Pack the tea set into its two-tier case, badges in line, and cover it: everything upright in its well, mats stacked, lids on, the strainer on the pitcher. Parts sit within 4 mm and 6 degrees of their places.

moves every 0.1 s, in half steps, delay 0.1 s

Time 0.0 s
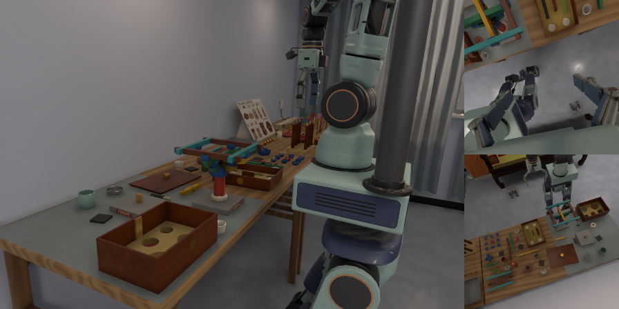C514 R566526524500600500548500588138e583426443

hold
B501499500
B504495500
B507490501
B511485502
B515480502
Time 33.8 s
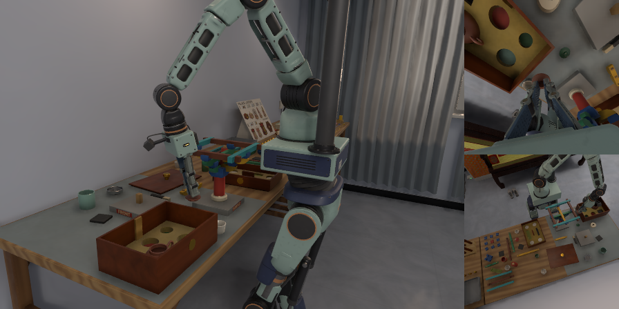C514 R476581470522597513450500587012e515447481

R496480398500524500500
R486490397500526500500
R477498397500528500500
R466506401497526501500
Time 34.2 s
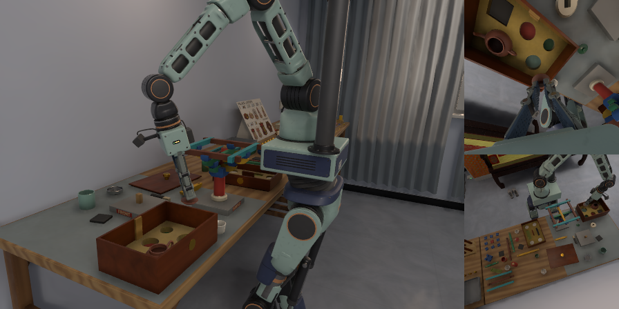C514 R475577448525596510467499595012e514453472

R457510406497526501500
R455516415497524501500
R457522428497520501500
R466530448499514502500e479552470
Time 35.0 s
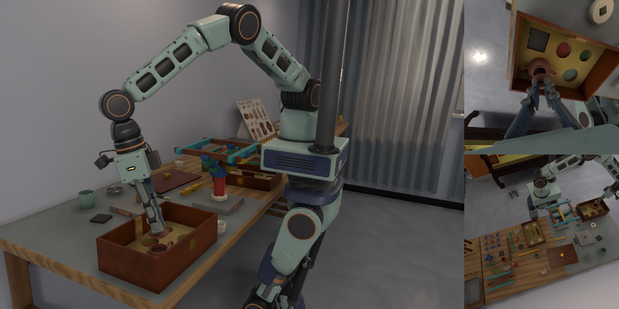C514 R462588422526596503491499600012e505473461

hold
R500500500
hold
R500502500
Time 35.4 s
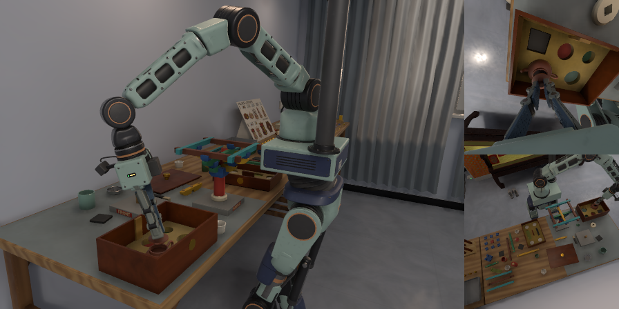C514 R462589422526597503491499600012e505473461

R500512500
R500522500498502499500
R500524500
R502518501
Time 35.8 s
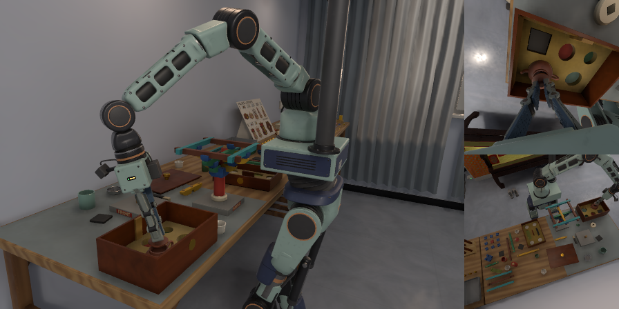C514 R462593422526596502492500600012e504475460

R500514500
R500514500
hold
hold
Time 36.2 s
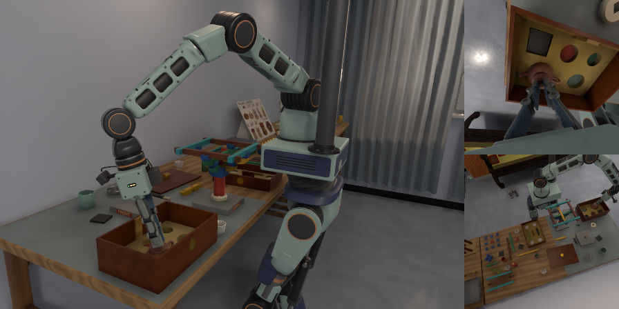C514 R462595422526596502492500600012e503476460

hold
R500502500500500500513
hold
hold
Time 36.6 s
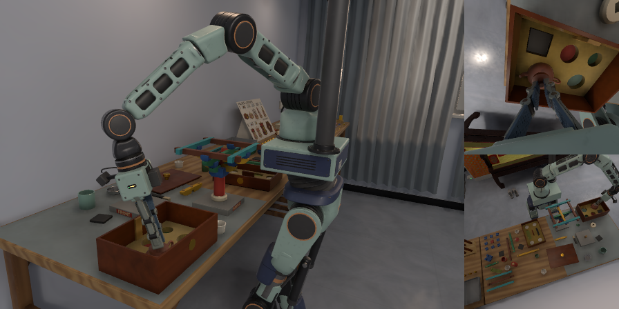C514 R462595422526596502492500600021e503476460

hold
R500488500
R500466500
R498454513
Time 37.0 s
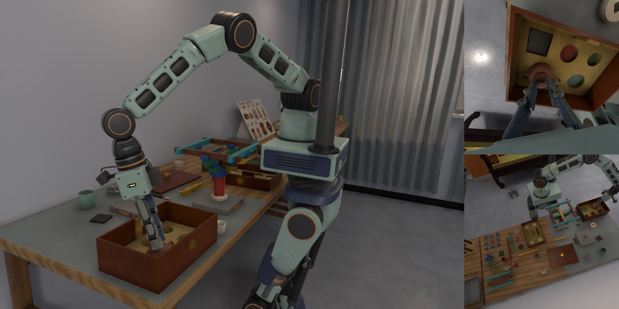C514 R462592422526596502492500600025e504474461

R493456532500502500500
R484466559502504501500
R479474583501504503500
R477480598499504502500
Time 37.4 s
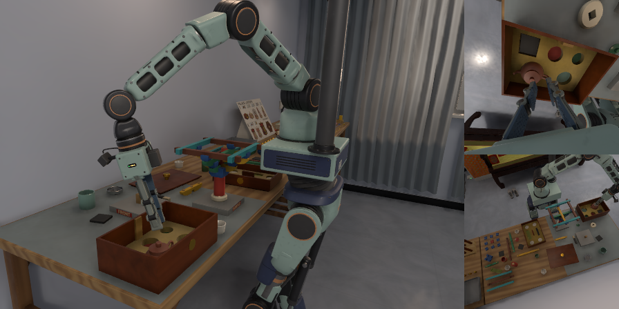C514 R459585434525597502494500600025e505466467

R476486604499506502500
R477490607501506503503e494472539
R479492608501506503500
R479494608502506501506
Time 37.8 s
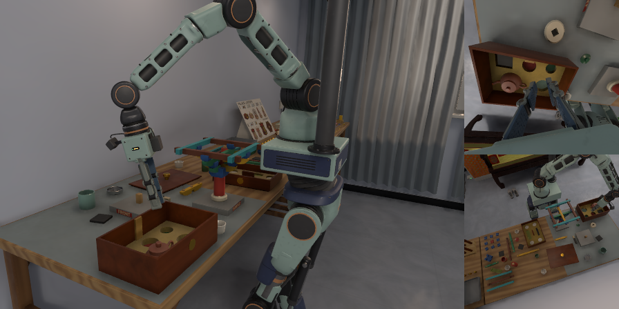C514 R454582456523597500499501600025e503459477

R478494609502506501500
R479496608501506503509
R483496607501506503500
R484498610501506503507
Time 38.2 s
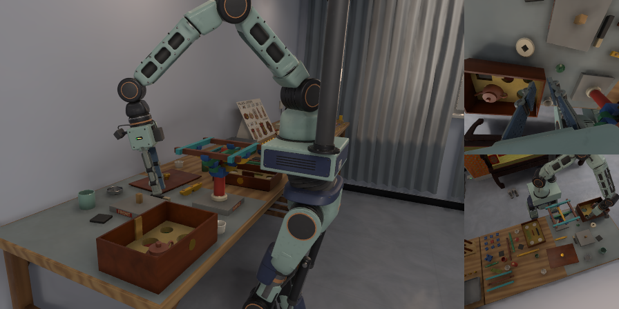C514 R449581483521598499504501600036e500455488

R486498607501506503500
R489500608501506503500
R491500609503506504503e490496538
R493500610503506504506e490498538
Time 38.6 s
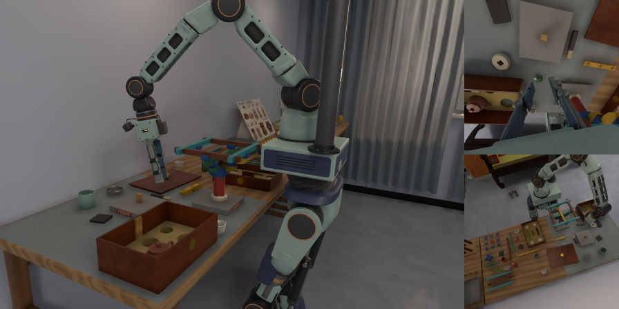C514 R447581507519598498509500600043e498453498

R496500609501506503500e490498544
R499500611501506503503
R504502611501506503500
R506502610501506503503
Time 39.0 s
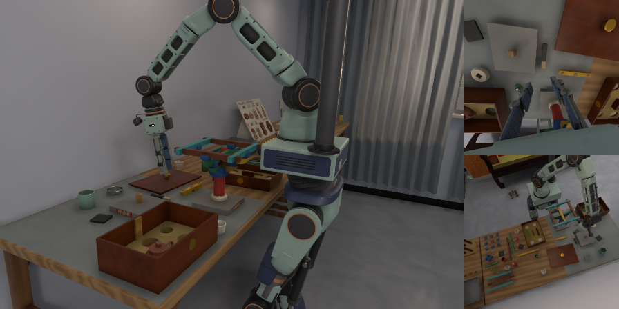C514 R447581528517598497513500599047e496453508

R510502607501506503500
R514504607503508504504
R519504607503508504500
R523504607503506504503
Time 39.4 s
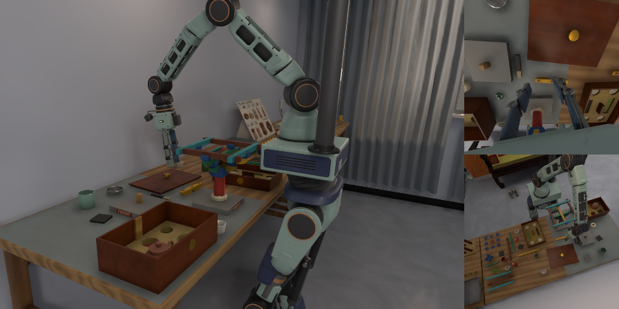C514 R450582555514599497519500598056e495453520

R526504606501506503500e499506548
R529504604501506503503e500508549
R534506603501508503500e503506553
R541506603503508504504e507506555
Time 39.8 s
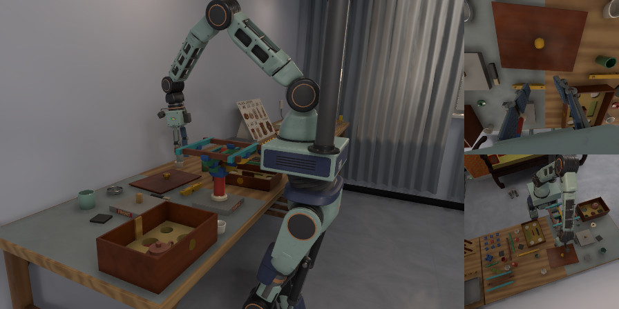C514 R456583574513599497523500597061e495455532

R544506602503506504500e509506554
R546506596503506504503e511508554
R551506596501506503500e512508557
R555508596501506503503e516510559
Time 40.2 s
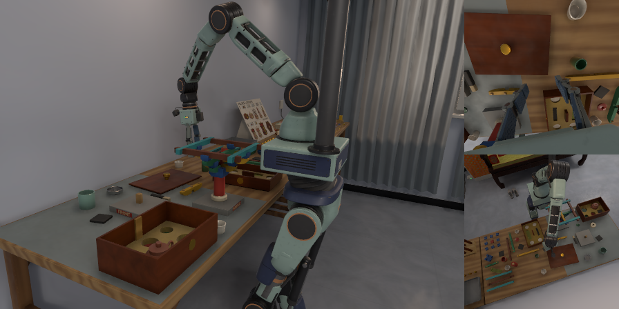C514 R466584596510599497527500596068e497457544

R558508595503508504500e518510558
R561508590503508504500e520512554
R562506588503506504500
R565508590501506503500
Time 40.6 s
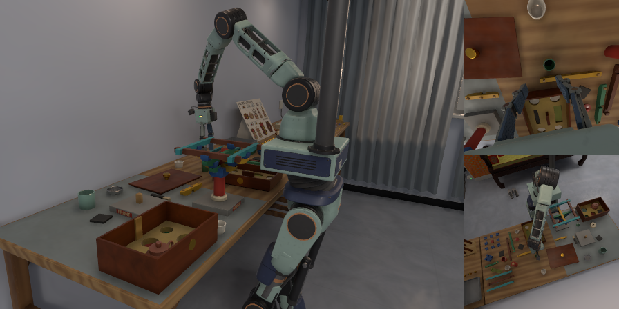C514 R481586618507600497533500594071e502459557

R567510586501506503500
R570510585503506504500
R571510582504506502500
R574510581502506501500
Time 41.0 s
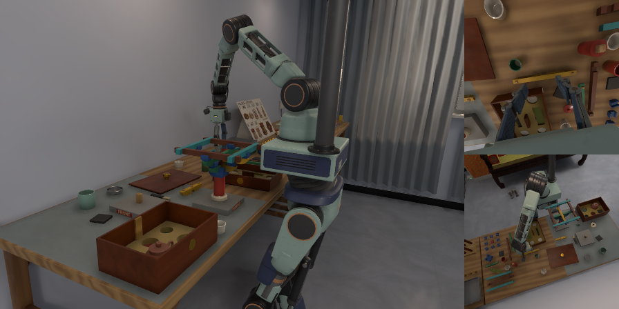C514 R496588637505600498537500593071e509463570

R574512581501506503500
R575514579503506504500e533528552
R578514578504506502500
R575514575504506502500
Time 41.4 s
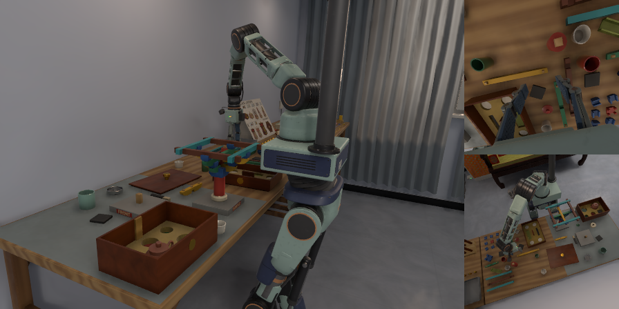C514 R510591652504600498541500591071e516470582

R578516576503506504500
R578518576503506504500
R578520574501506503500
R571524568502506501500
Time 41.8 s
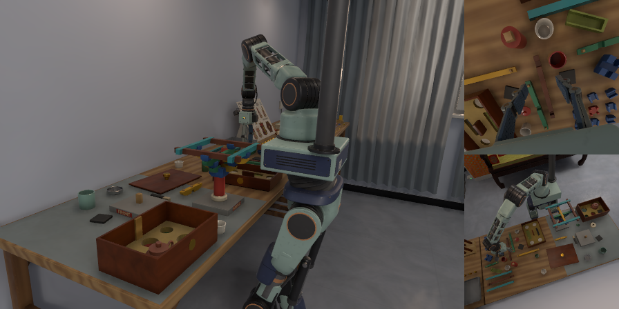C514 R530595670501600499545501589071e528480594

R564526560504504502500
R547526545504504502500
R532524529
R515520514
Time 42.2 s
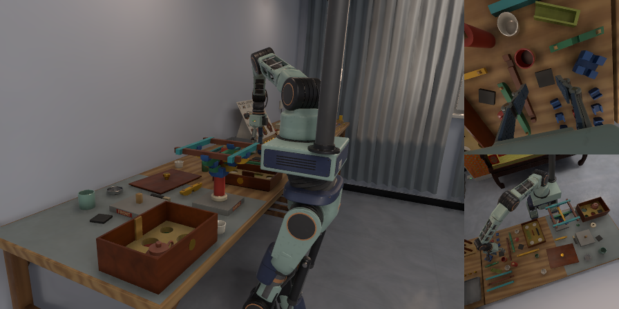C514 R538600678500600499548500588071e536490601

R505508507
hold
R500500500
hold
R498512499
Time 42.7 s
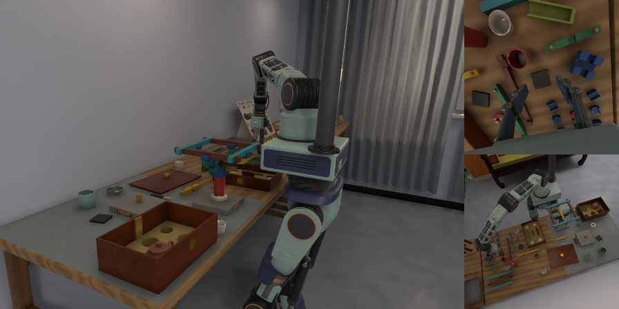C514 R539601679500600500548500588071e537491601

R498530499
R498542499
R500538500
R500528500
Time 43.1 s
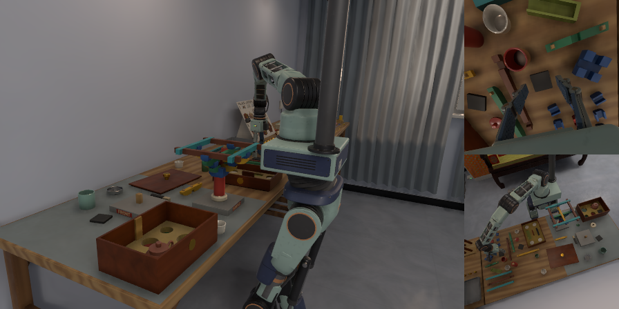C514 R539609679501600500548500588071e537496602

hold
hold
R500500500502500501460
R500500500502500501460
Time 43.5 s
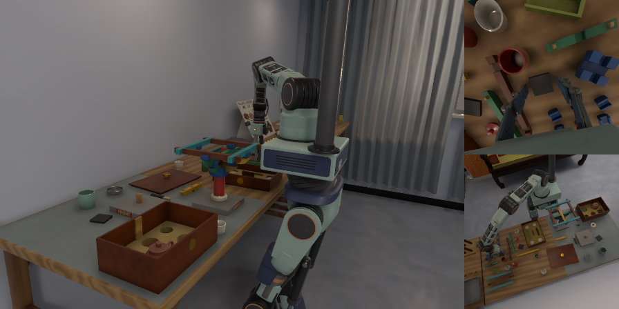C514 R539610679500600500548500588071e537497603

R502500501500500500460
R502500501500500500460
R500500500500500500460
R500500500500500500490
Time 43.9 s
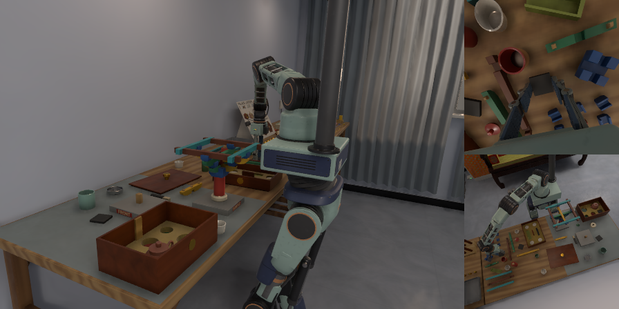C514 R539610679500600501548499588049e537496603

R500500500500500500490
R500500500500500500490
hold
R500500500
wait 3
R500478500
R497452496e490466488
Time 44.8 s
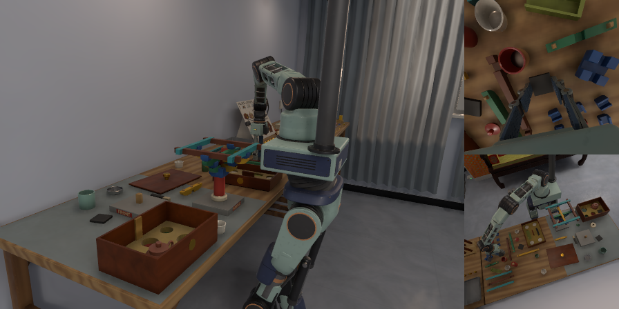C514 R539607679500600501548499588048e537495602

R484432483e479446479
R466428465
R448432448498500499500
R436440435
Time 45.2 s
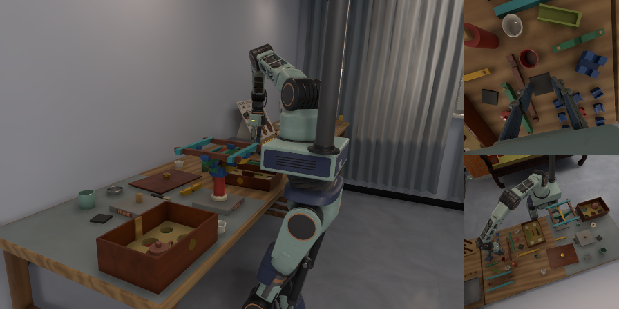C514 R532594673500600501548499588048e531481595

R429454427
R426462424496500500500
R425468421
R425474421497498501500
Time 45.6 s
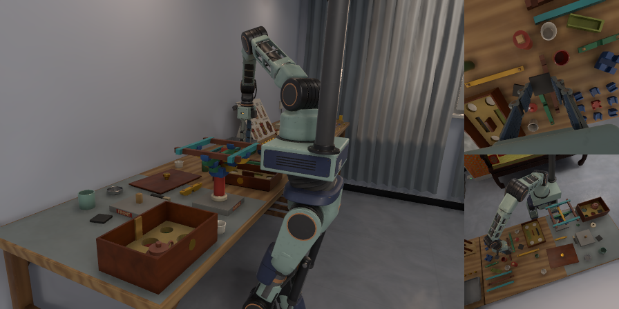C514 R515585654500600500547500588048e522467583

R426478419e464458442
R425480417497500501500e464464442
R425482417497500501500e468466442
R430484416e474470445
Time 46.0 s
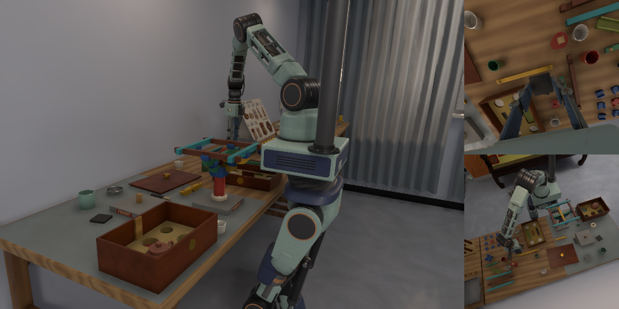C514 R499581636499600499547501588048e515458570

R430486415497500501500e476472444
R430488412e479476443
R433490414497500501500e483478445
R435490410497498501500e484480446
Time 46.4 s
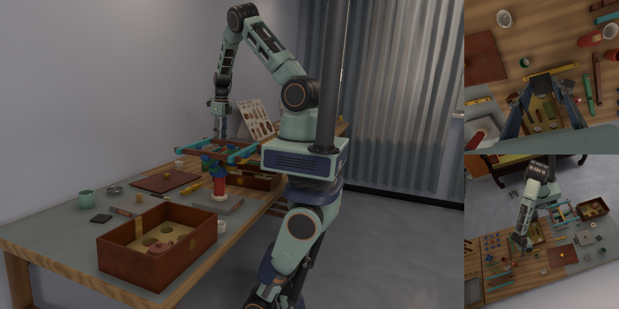C514 R486578619499600499547502588048e510452557

R438492409497498501500e484480446
R438492407
R440494408497500501500
R440494404
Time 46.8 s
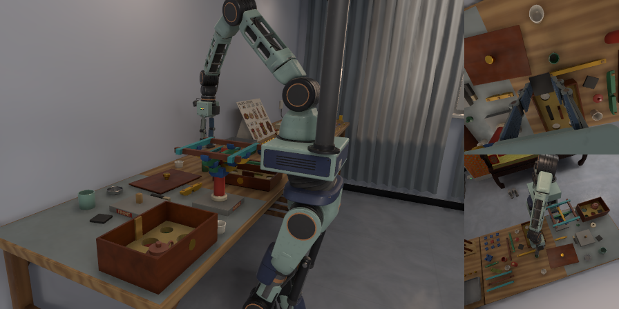C514 R472577599498600498546503589048e507448545

R446496405
R450496402497500501500
R452498398
R454498399497498501500
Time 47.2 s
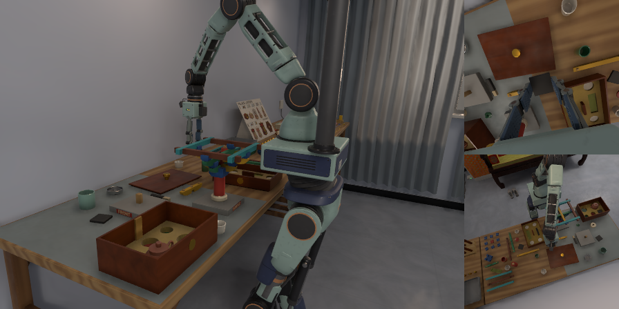C514 R461576578498600497547504588048e506445534

R456498398
R462500397e496496445
R465500394497500501500e498496445
R466500392
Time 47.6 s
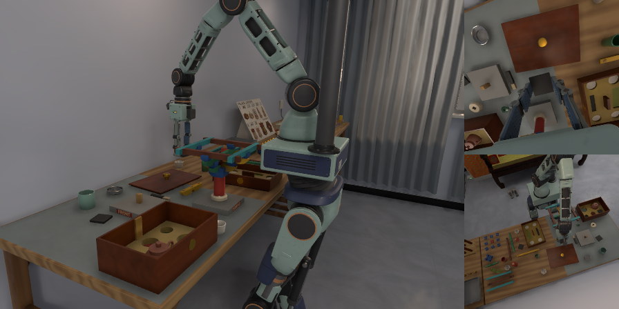C514 R452576555498600496546505589048e505444522

R470502392497500501500
R472502393
R475502392497498501500
R479502392
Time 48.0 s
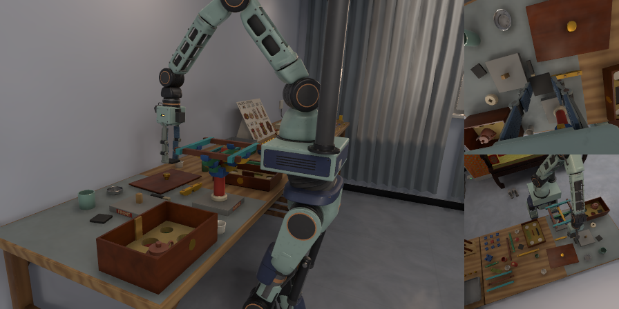C514 R446576529497600494545506589048e506444512

R483504389
R486504388499500502500
R488504392e506506447
R489504390497500501500e506510447
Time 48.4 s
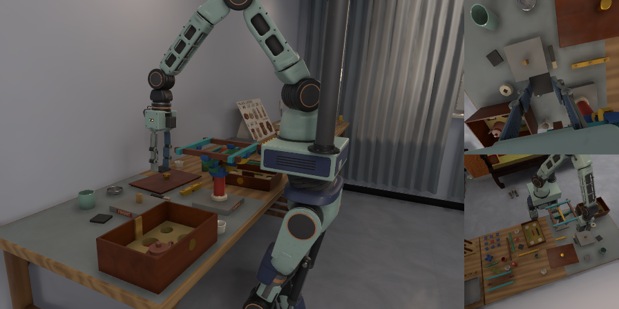C514 R443577504497600494545507589048e507445501

R492506389e505510449
R494506390497500501500e506512452
R496506391
R498508390497498501500
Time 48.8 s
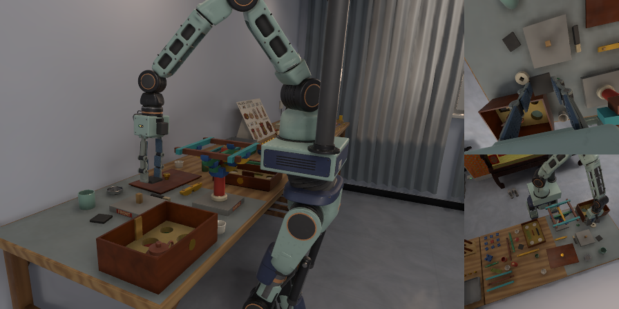C514 R442578483497600493545508589048e508448489

R499508388
R501508389
R502508387497500501500
R503510390
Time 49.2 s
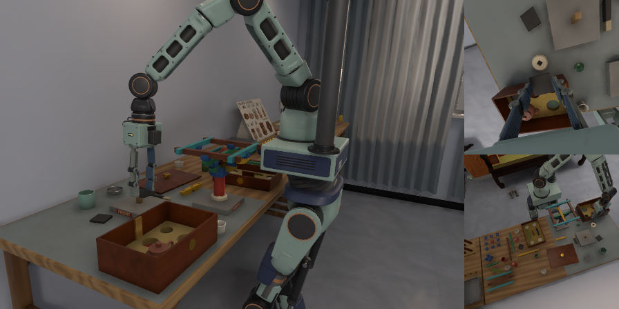C514 R442580456496600492544509589048e509452479

R503510390
R504512393496500503500
R504512402
R502514419
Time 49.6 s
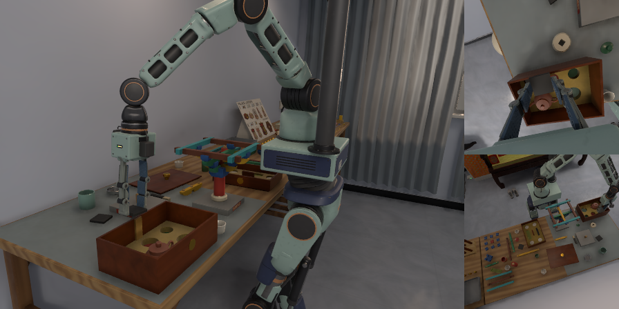C514 R443583436495600491544510589048e510459468

R501524443
R502540463
R501556485e489536477
R500566496e484540479
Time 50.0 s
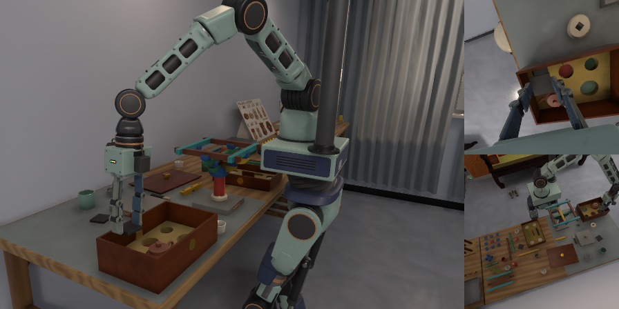C514 R443591427495599491544510589048e509466462

R500560500e481532489
R499542502
R500522500
hold
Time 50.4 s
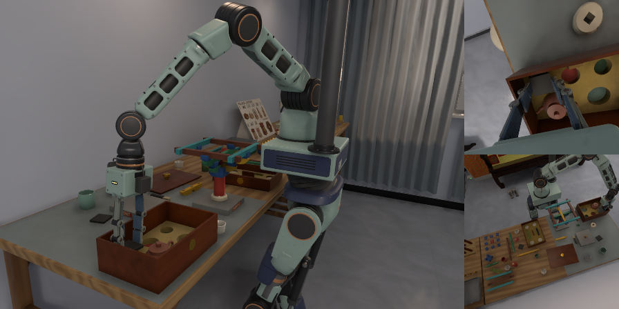C514 R443601427495599491544511589048e506472460

hold
hold
hold
R497508496
R495516493503500499500
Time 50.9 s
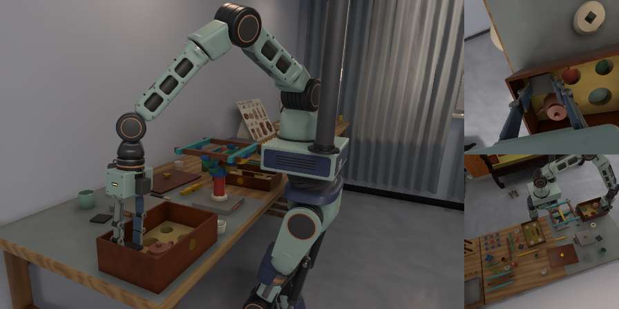C514 R443601426495599490544511589048e506472460

R496518494
R497514496
R500506500
R500502500500500500510
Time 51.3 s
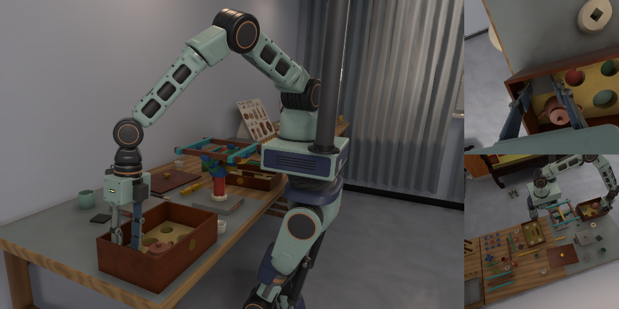C514 R443604426496600492544509589048e505475459

R500500500500500500503
hold
hold
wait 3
R500478500
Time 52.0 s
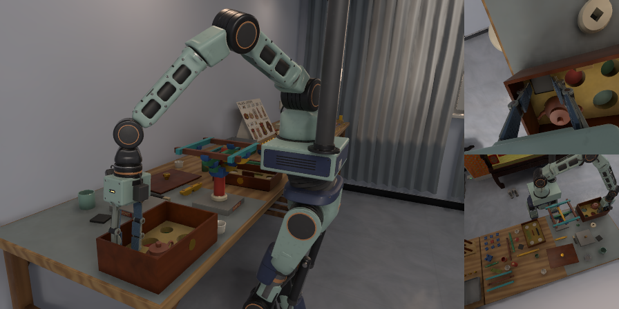C514 R442604426496600492544509589052e505475459

R500452500
R500430500
R501424503
R499438515
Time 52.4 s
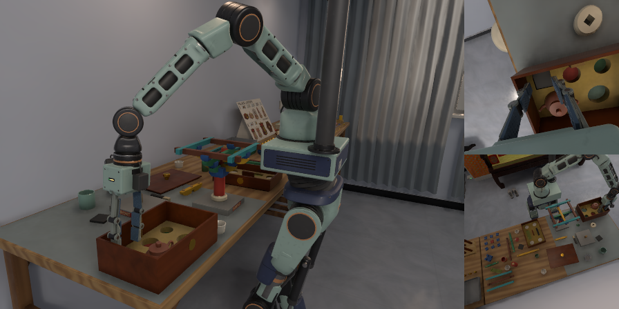C514 R442593426495600491544510589052e509467461

R496456531500502500500
R491472560500504500500
R488482583501506498500
R487490600503506499500
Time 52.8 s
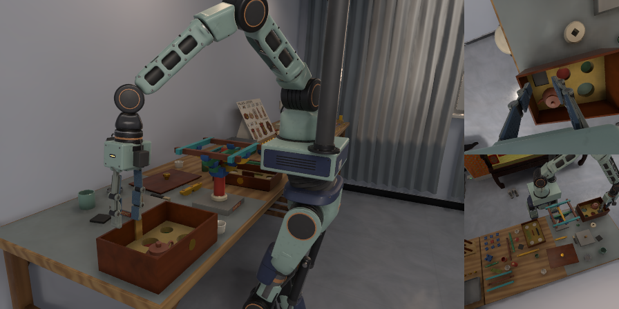C514 R441584435495600492546510588052e509460468

R487494607503506499503
R488494612501506498500
R488496610501508498503e488482543
R489498608503508499500
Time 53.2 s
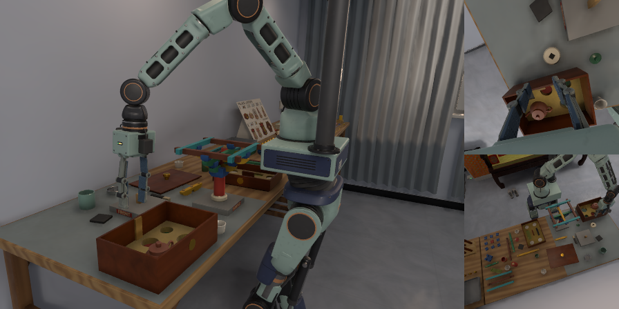C514 R438583459495600492550509586055e506455478

R492498607503508499500
R495500611503506499500
R497500610503506499503
R502500610503508499500
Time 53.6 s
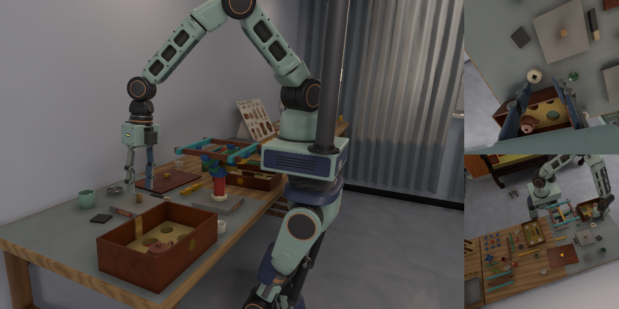C514 R437582485495600494555508583058e503452489

R504502611501508498500
R504502609501508498500
R508502611503508499504
R513502609503508499500e491496542
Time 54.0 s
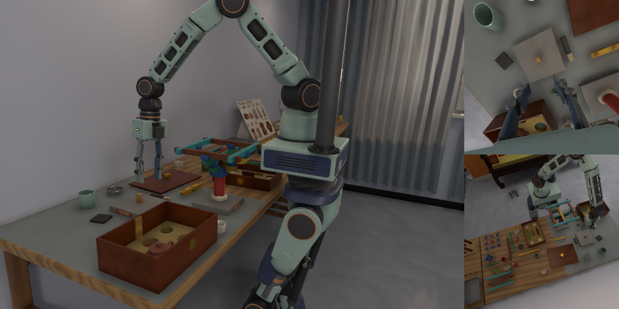C514 R438583509496600495560507579062e501450500

R520504610503508499500e492498543
R522504609501508498500e493498546
R527504609501508498504
R531504604503508499500
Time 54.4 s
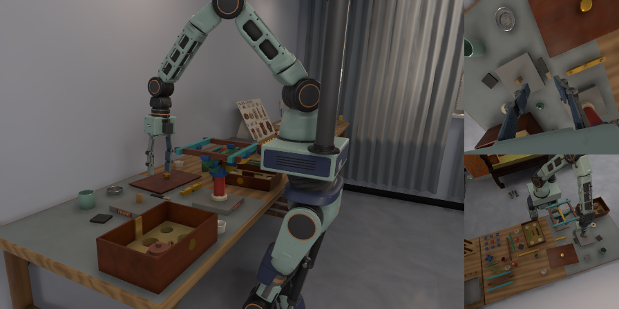C514 R442583530496600496565506576064e499450510

R535506602503506499500
R540506600503506499500
R545506600501508498503
R550506598501508498500
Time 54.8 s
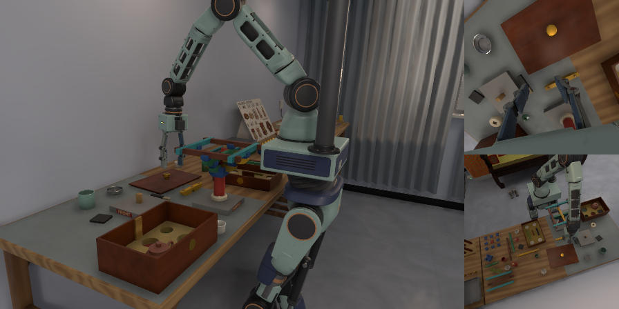C514 R450585553497600497568505573068e499449522

R553506597503508499500
R556506594503508499500
R562508593503508499503
R565508590501508498500e508504548
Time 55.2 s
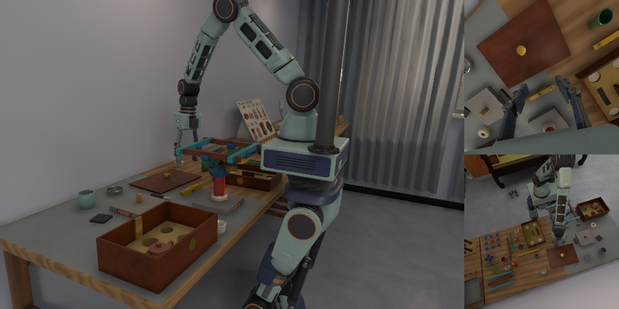C514 R463586576497600498573504568072e502449534

R567508586501508498500e508506546
R569508583503508499500
R572510584503508499500
R574510581501506498500
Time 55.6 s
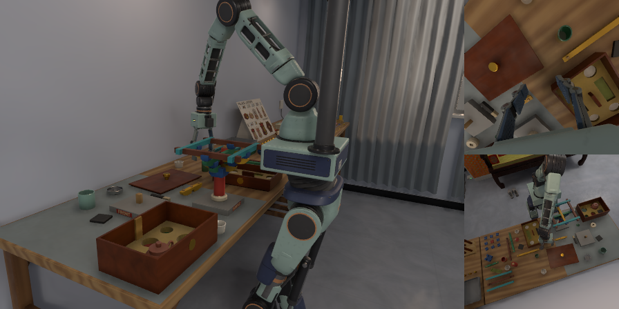C514 R476588592498600499577503564072e505450546

R575510579501506498500
R578510578501508498500
R577512575503508499500
R579514574503506499500
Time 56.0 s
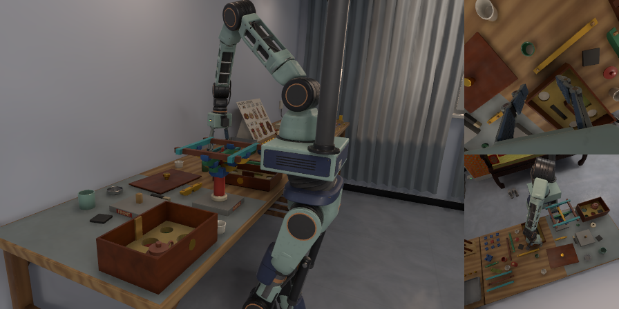C514 R493590610498600499580502560072e510453558

R579514574501506498500
R579516574501508498500e519526552
R574520567501506498500
R562522555503506499500
